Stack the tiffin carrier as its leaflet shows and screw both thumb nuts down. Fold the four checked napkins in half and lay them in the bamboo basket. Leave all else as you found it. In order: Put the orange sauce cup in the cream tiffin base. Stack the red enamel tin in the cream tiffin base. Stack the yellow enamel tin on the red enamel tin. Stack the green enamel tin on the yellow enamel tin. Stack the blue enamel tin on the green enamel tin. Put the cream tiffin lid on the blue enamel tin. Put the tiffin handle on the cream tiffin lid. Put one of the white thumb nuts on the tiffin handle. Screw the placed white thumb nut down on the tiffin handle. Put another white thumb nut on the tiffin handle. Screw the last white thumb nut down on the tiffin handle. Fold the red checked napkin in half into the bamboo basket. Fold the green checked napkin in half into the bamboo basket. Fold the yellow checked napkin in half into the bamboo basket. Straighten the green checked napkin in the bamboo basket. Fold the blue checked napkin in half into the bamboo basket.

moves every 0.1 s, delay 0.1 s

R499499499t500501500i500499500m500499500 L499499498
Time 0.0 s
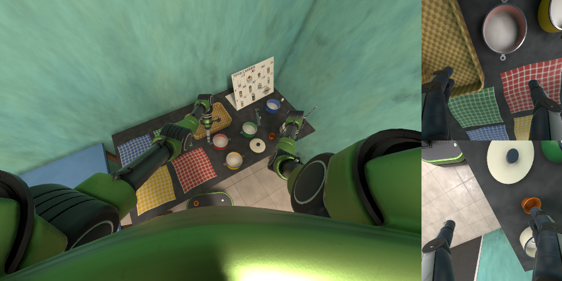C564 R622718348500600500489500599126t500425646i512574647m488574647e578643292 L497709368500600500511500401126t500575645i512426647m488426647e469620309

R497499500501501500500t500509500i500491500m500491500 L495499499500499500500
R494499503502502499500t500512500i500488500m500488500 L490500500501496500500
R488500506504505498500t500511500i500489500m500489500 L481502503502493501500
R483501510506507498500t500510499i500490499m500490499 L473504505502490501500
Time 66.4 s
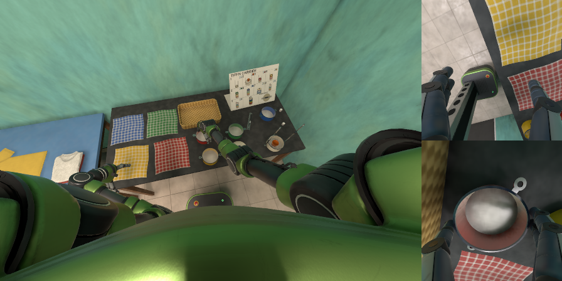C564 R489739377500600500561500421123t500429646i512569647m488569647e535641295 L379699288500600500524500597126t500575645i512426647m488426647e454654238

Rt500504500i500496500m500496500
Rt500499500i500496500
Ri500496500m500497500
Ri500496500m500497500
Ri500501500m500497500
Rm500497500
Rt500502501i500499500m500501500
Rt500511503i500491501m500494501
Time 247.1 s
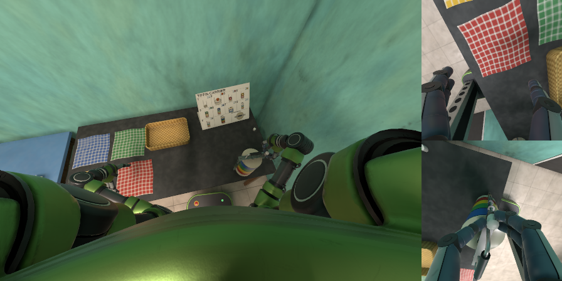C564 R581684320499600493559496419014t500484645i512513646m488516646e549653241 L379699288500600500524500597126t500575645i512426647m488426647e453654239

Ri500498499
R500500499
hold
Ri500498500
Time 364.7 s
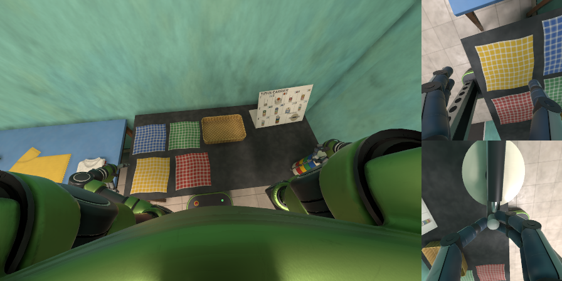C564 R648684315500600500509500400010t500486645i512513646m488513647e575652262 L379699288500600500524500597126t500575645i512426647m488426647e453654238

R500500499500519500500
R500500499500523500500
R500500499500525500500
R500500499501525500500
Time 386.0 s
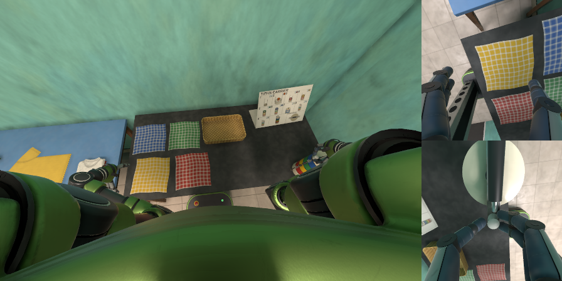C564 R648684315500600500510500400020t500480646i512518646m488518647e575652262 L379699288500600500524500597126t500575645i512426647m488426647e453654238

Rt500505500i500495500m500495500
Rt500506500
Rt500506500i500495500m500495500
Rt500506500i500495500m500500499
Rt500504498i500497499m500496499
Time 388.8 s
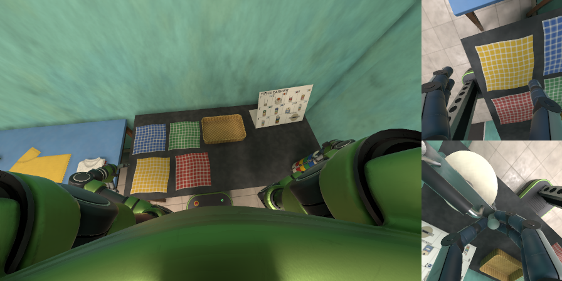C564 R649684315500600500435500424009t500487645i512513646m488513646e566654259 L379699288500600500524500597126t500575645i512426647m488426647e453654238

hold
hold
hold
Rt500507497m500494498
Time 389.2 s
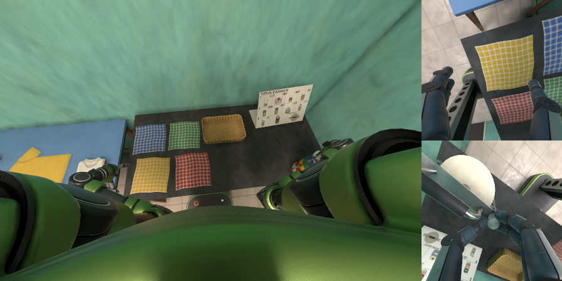C564 R649684315500600500430500428010t500486645i512513646m488514646e566654259 L379699288500600500524500597126t500575645i512426647m488426647e453654238

Rt500503499i500497499m500497499
Rt500499500i500501500m500501500
Rt500498500i500502500m500502500
Rt500497500i500503500m500503500
R500500499t500497500i500503500m500503500
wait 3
Rt500499500i500501500
hold
R500499499500494500500t500499500
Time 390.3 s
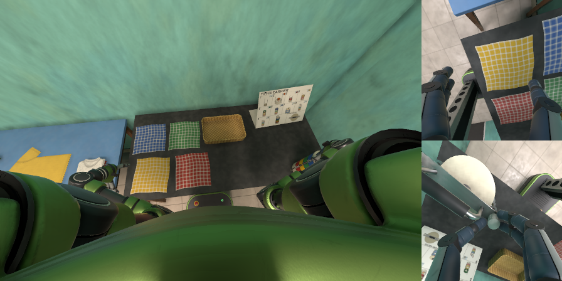C564 R649684315500600500430500428019t500482645i512518647m488518647e566654259 L379699288500600500524500597126t500575645i512426647m488426647e453654238

R499499499500485500500
R499499499500473500500
R499499499500463500500
R499499499501456500500
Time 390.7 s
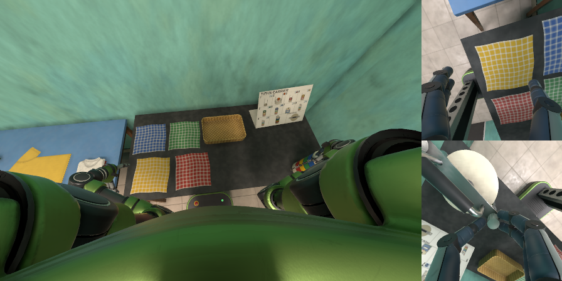C564 R649684315500600499450499413020t500481645i512518647m488518647e568654260 L379699288500600500524500597126t500575645i512426647m488426647e453654238

R499499499501453500500
R499499500501456500500
R499499500500462500500
R500499499500474501500
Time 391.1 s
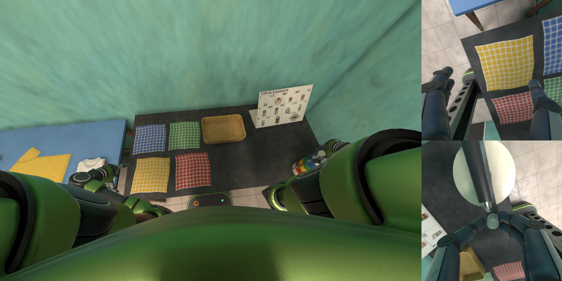C564 R648684315501600500497500400020t500481645i512518647m488518647e573653261 L379699288500600500524500597126t500575645i512426647m488426647e453654238

R500499499
hold
R499499499500498500500
hold
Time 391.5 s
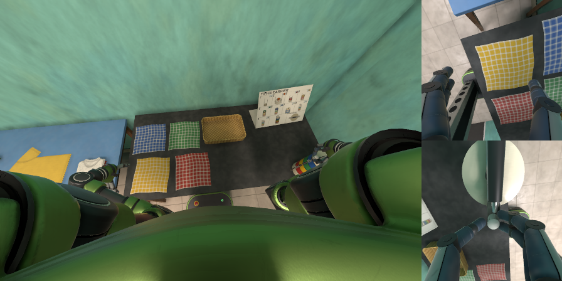C564 R648684315500600500510500400020t500481645i512518647m488518647e575652262 L378699288500600500524500597126t500575645i512426647m488426647e453654238

hold
hold
Rt500505500i500495500m500495500
hold
Rt500505500i500495500m500495500
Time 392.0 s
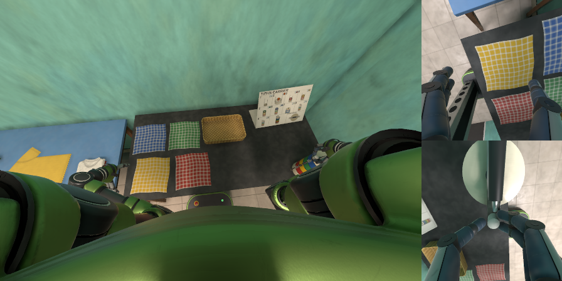C564 R648684315500600500510500401016t500483645i512516647m488516647e575652262 L379699288500600500524500597126t500575645i512426647m488426647e453654238

Rt500505500i500499500m500500499
R500499499t500503499i500497499m500497499
Rt500508496i500493497m500493497
Rt500509495i500491496m500491497
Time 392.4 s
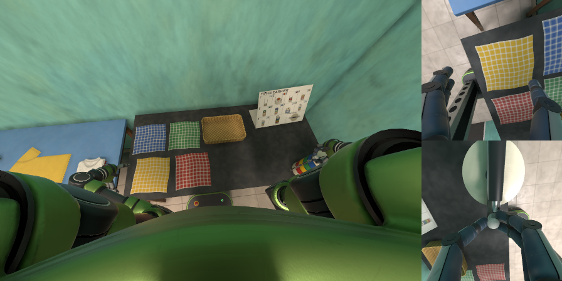C564 R648684315500600500510500401012t500486646i512514647m488515647e575652262 L379699288500600500524500597126t500575645i512426647m488426647e453654238

Rt500508497i500492497m500493498
Rm500493498
hold
Rt500508497
hold
R500499499501501500500
R500499499501505500500
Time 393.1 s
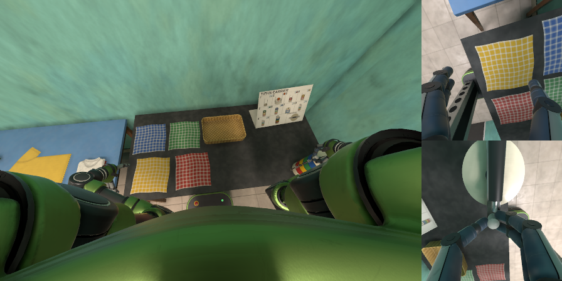C564 R648684315500600500510500401010t500487645i512513646m488513646e575652262 L379699288500600500524500597126t500575645i512426647m488426647e453654238

R500499499500510500500
R500499499500516500500
R500499499500521500500
R500499499500524500500
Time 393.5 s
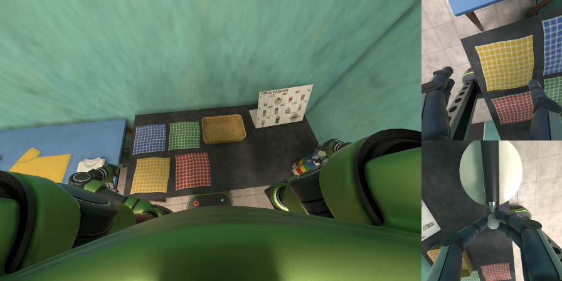C564 R648684315500600500498500400010t500487645i512513646m488513646e573653261 L379699288500600500524500597126t500575645i512426647m488426647e453654238

R500500499500525500500
R500499499500525500500
R501499498500525499500
R501499498500526499500
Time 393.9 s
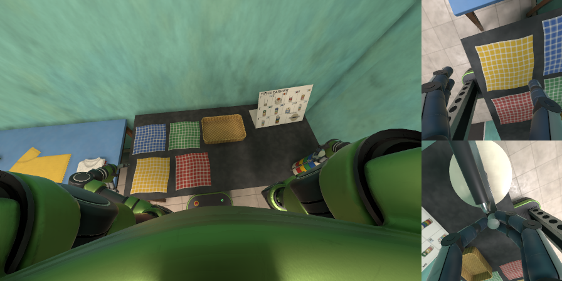C564 R648684315499600500470499405010t500487645i512513646m488513646e570653260 L379699288500600500524500597126t500575645i512426647m488426647e453654238

R501499498500526499500
R501499499501526500500
R501499499501524500500
R500499498500520500500
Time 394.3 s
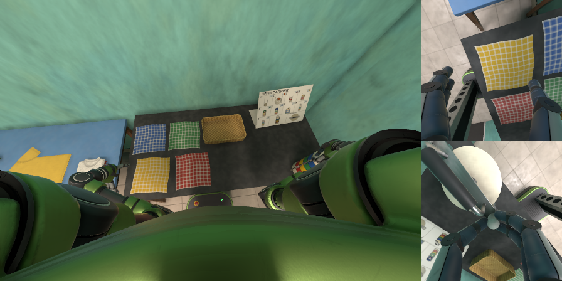C564 R649684315499600500444500417010t500487645i512513646m488513646e567654259 L379699288500600500524500597126t500575645i512426647m488426647e453654238

R500499498500515499500
R500499499500509499500
hold
R500499499500502500500
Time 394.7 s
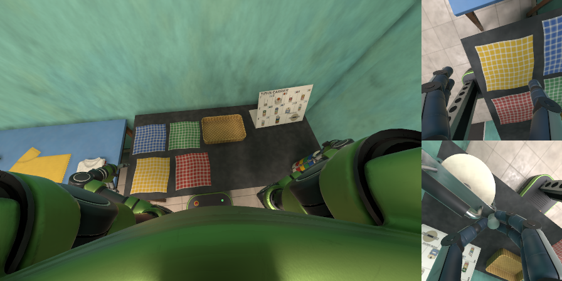C564 R649684315500600500431500428010t500487645i512513646m488513646e566654259 L379699288500600500524500597126t500575645i512426647m488426647e453654238

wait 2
Ri500494498m500495498
Rt500503499i500497499m500498499
Rt500499500i500501500m500501500
Rt500498500i500502500m500501500
Rt500497500i500503500m500503500
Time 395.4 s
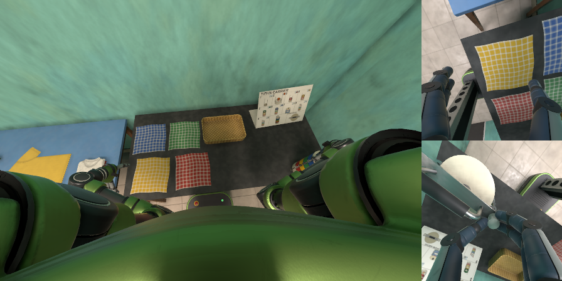C564 R649684315500600500430500428013t500485645i512515647m488515647e566654259 L379699288500600500524500597126t500575645i512426647m488426647e453654238

Rt500497500i500503500m500503500
hold
Ri500501500
Rt500499500
Rt500499500
hold
R499500499500494500500t500499500
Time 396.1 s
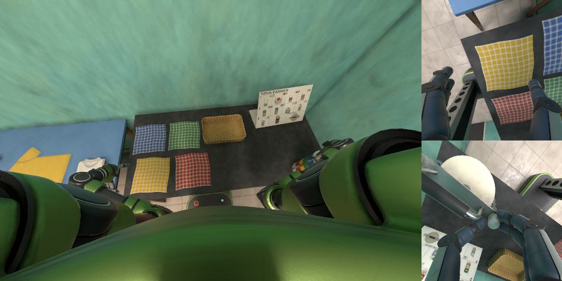C564 R649684315500600500430500428019t500482645i512517647m488518647e566654259 L379699288500600500524500597126t500575645i512426647m488426647e453654238

R499500499500485500500
R499500499500473500500
R499499499500463500500
R499499499501456500500
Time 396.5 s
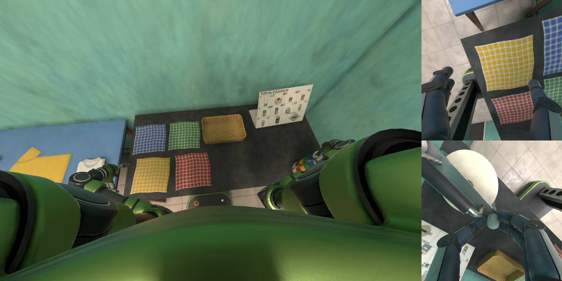C564 R649684315500600499450499413020t500481645i512517647m488518647e568654260 L379699288500600500524500597126t500575645i512426647m488426647e453654238

R499499500501452500500
R500498500501456500500
R500498500501462500500
R500498499500474500500
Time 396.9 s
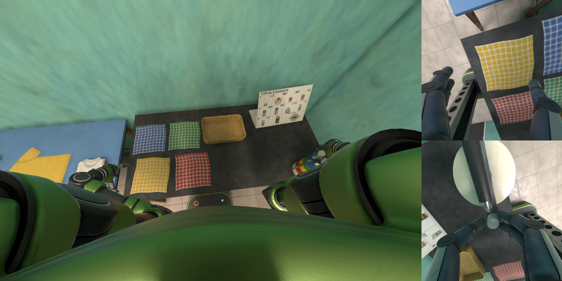C564 R648684315501600500497500400020t500481645i512517647m488518647e573653261 L379699288500600500524500597126t500575645i512426647m488426647e453654238

hold
hold
hold
hold
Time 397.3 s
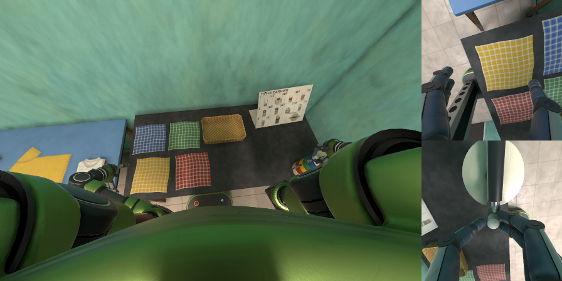C564 R648684315500600500510500400020t500481645i512517647m488518647e575652262 L379699288500600500524500597126t500575645i512426647m488426647e453654238

Rt500501500i500498500m500498500
Rt500505500i500495500m500495500
Ri500495500
Rt500505500i500495500m500495500
Rt500501500i500497500m500500499
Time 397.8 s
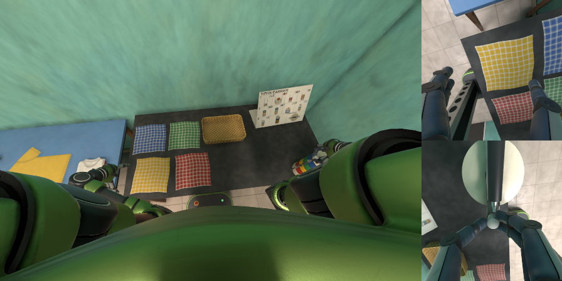C564 R648684315500600500510500400013t500485646i512514647m488515647e575652262 L379699288500600500524500597126t500575645i512426647m488426647e453654238

Rt500504498i500497498m500496498
Rt500509496i500493497m500493497
Rt500510495i500492496m500491497
Rt500508497i500493498m500493498
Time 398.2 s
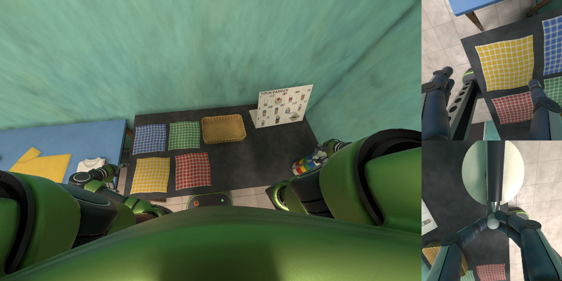C564 R648684315500600500510500400010t500486645i512513646m488514646e575652262 L379699288500600500524500597126t500575645i512426647m488426647e453654238

hold
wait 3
R499499499501502500500
R500500499501506500500
R500500499500513500500
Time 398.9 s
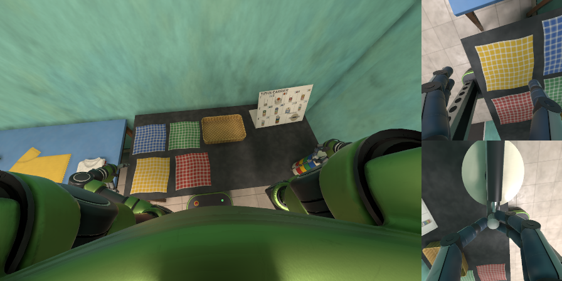C564 R648684315500600500507500400010t500486645i512512647m488513646e575652262 L378699288500600500524500597126t500575645i512426647m488426647e453654238

R500500499500519500500
R500500499500523500500
R500500499500525500500
R500500499500525500500
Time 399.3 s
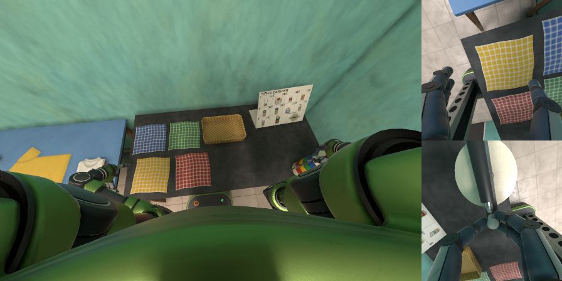C564 R649684315500600499484499401010t500486645i512512647m488513646e572653261 L379699288500600500524500597126t500575645i512426647m488426647e453654238

R500500499501525500500i500493497
R501500499501525500500t500508497
R500499499501526500500t500507497i500494497
R500499499500526499500
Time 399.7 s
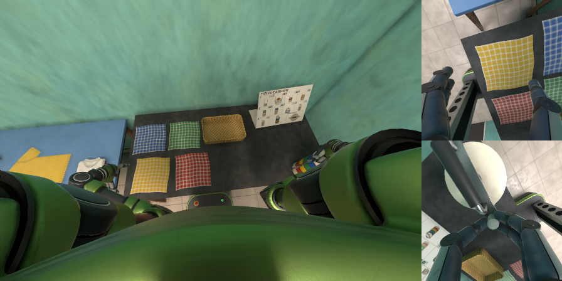C564 R649684315499600500457500410010t500486645i512512646m488513646e569653260 L379699288500600500524500597126t500575645i512426647m488426647e453654238

R501499499500525499500
R501499499500522499500
R500499499500518500500
R500499499500513500500
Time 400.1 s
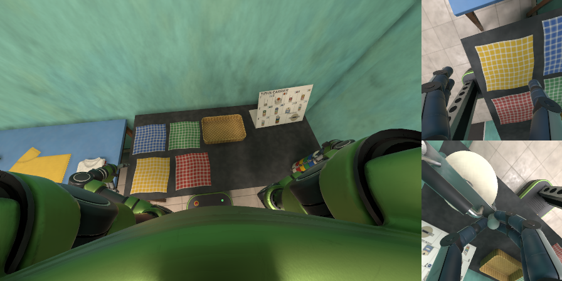C564 R649684315500600500435500424010t500486645i512512646m488513646e567654259 L379699288500600500524500597126t500575645i512426647m488426647e453654238

hold
hold
hold
hold
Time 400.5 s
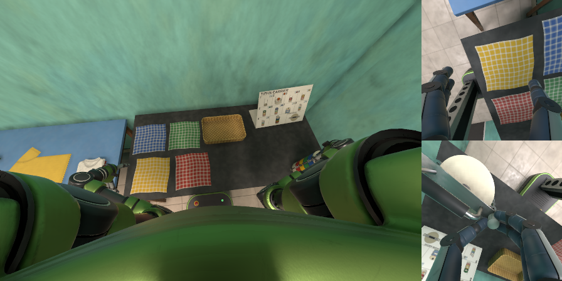C564 R649684315500600500430500428012t500485645i512514646m488514647e566654259 L379699288500600500524500597126t500575645i512426647m488426647e453654238

Rt500506498i500494498m500494498
Rt500503499i500497499m500497499
Rt500499500i500501500m500501500
Rt500498500i500502500m500502500
R500500499t500497500i500503500m500503500
hold
Rt500499500
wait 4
R500499499500494500500
R500499499500485500500
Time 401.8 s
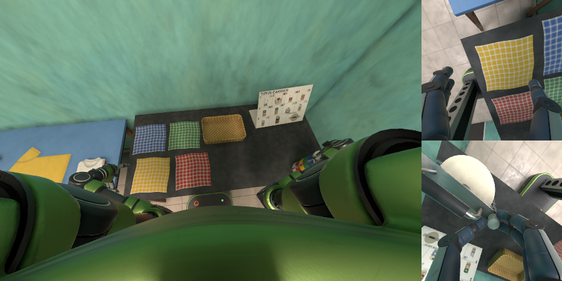C564 R649684315500600500430500428017t500483645i512516646m488517647e566654259 L379699288500600500524500597126t500575645i512426647m488426647e453654238

R499499499500473500500t500499500i500501500m500501500
R499499499500463500500
R499499499501456500500i500501500
R499499500501452500500t500499500i500501500
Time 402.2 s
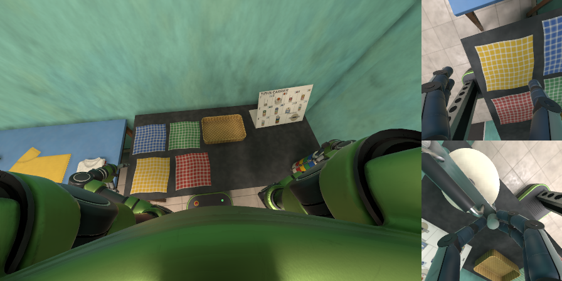C564 R649684315500600499455499410018t500482645i512517646m488517647e569653260 L379699288500600500524500597126t500575645i512426647m488426647e453654238

R499499500501456500500
R499499500501462500500
R500498499501474500500
hold
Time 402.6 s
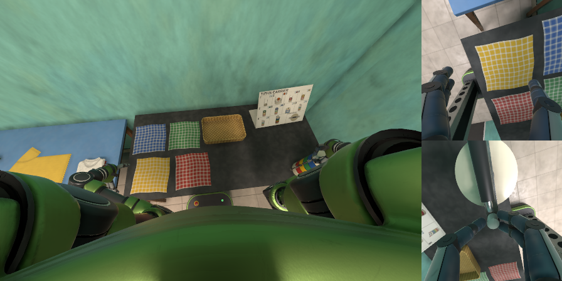C564 R648684315500600500502500400019t500481645i512517646m488518647e574652262 L379699288500600500524500597126t500575645i512426647m488426647e453654238

hold
hold
hold
Ri500499500m500498500
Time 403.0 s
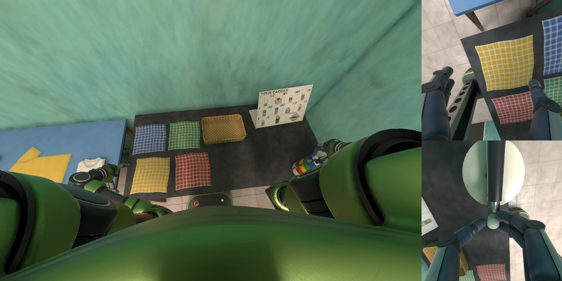C564 R648684315500600500510500400019t500481645i512518646m488518647e575652262 L379699288500600500524500597126t500575645i512426647m488426647e453654238

Rt500504500i500495500m500495500
hold
Ri500495500m500495500
Ri500495500m500500499
Rt500502499i500498499m500497499
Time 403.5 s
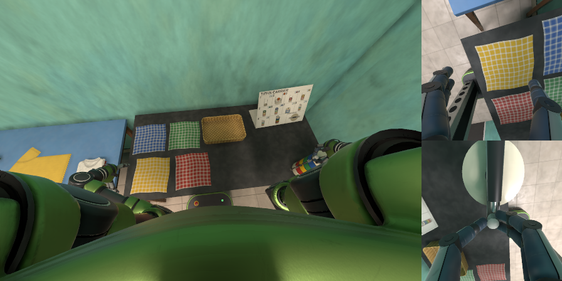C564 R648684315500600500510500400013t500484645i512514647m488514647e575652262 L379699288500600500524500597126t500575645i512426647m488426647e453654238

Rt500507497i500495497m500493497
Rt500508497i500494497m500492497
Rt500508497
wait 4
R499499499500502500500
R500500499500507500500
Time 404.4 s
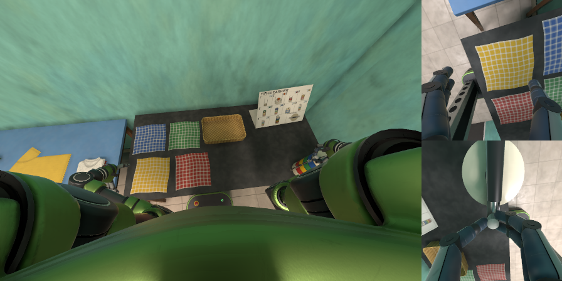C564 R648684315500600500510500400010t500486644i512513646m488513646e575652262 L379699288500600500524500597126t500575645i512426647m488426647e453654238

R500500499500513500500
R500500499500519500500
R500499499500523500500
R500500499500524500500
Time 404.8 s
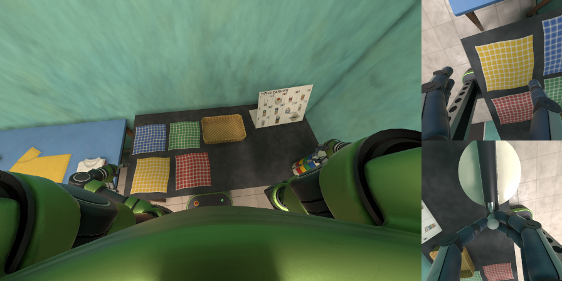C564 R648684315500600500494500400010t500486644i512513646m488513646e573653261 L379699288500600500524500597126t500575645i512426647m488426647e453654238

R500500499500525500500
R500499499500525500500
R500499499500526500500
R500499499500526499500
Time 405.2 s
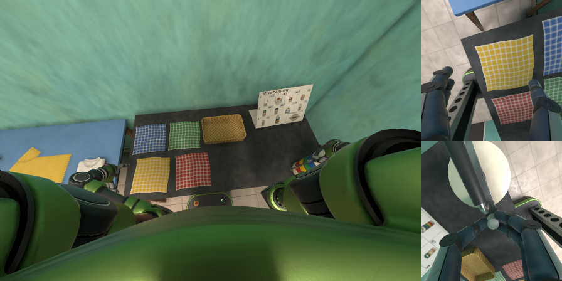C564 R649684315499600500467499406010t500486644i512513646m488513646e569653260 L379699288500600500524500597126t500575645i512426647m488426647e453654238

R501499499500526499500
R501499499500525499500
R501499499501522500500
R500500499501518500500
